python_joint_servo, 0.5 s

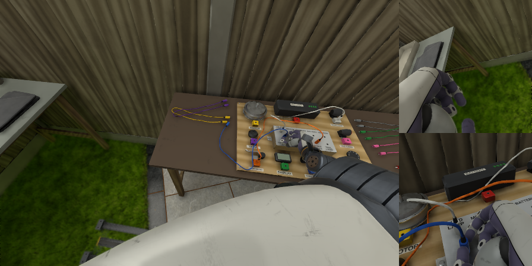R joints -35 14 43 109 45 -30 40, 340 -547 864, 68 22 -70, 40 -91 10, 1, tips 20 35 106, 18 58 109, 6 45 63, -10 43 56, -22 42 50. L joints -19 63 51 125 73 -92 12, 389 470 1136, 0 0 -100, -100 1 0, 10, tips 17 -29 107, 18 -65 108, 6 -43 74, -10 -40 66, -21 -40 59. Torso joints 774. Base. Head -22 55. Camera 115 -25 1474, 53 -22 -82, -38 -93 0
right.servo_j([-0.613, 0.243, 0.745, 1.909, 0.792, -0.527, 0.699])
right.gripper.move(0.001)
right.move_thumb(0.020, 0.035, 0.106)
right.move_index(0.018, 0.058, 0.109)
right.move_middle(0.006, 0.045, 0.063)
right.move_ring(-0.010, 0.043, 0.056)
right.move_little(-0.022, 0.042, 0.050)
left.servo_j([-0.326, 1.094, 0.888, 2.178, 1.280, -1.606, 0.210])
left.gripper.move(0.010)
left.move_thumb(0.017, -0.029, 0.107)
left.move_index(0.018, -0.065, 0.108)
left.move_middle(0.006, -0.043, 0.074)
left.move_ring(-0.010, -0.040, 0.066)
left.move_little(-0.021, -0.040, 0.059)
torso.move(0.774)
base.move(0.000, 0.000, 0.000)
head.move(-0.387, 0.959)

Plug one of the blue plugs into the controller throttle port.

right.servo_j([-0.468, 0.052, 0.804, 1.951, 0.511, -0.605, 0.797])
right.gripper.move(0.000)
right.move_thumb(0.022, 0.063, 0.084)
right.move_index(0.025, 0.030, 0.085)
right.move_middle(0.006, 0.045, 0.062)
left.servo_j([-0.324, 1.099, 0.886, 2.181, 1.281, -1.606, 0.217])
left.move_index(0.017, -0.064, 0.108)
